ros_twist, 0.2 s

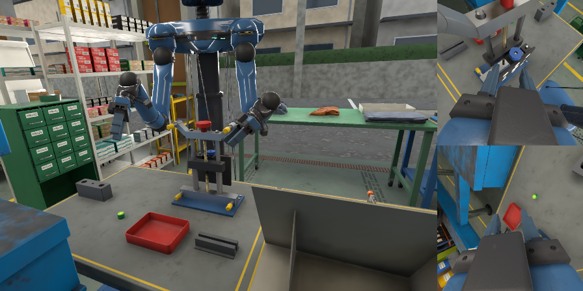R 646 -259 1030, 66 -6 -75, -72 -33 -61, 44. L 556 131 962, 30 -73 -62, -93 -36 -3, 44. Base. Camera 1414 147 1231, -95 -6 -31, -5 100 -4

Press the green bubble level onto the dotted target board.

right_twist: {linear: {x: 0.070, y: 0.010, z: -0.272}, angular: {x: -0.81, y: 0.32, z: 0.82}}
right_gripper: {position: 0.044}
left_twist: {linear: {x: 0.003, y: 0.244, z: 0.000}, angular: {x: 0.00, y: 0.00, z: 0.00}}
left_gripper: {position: 0.044}
cmd_vel: {linear: {x: 0.000, y: 0.000}, angular: {z: 0.00}}
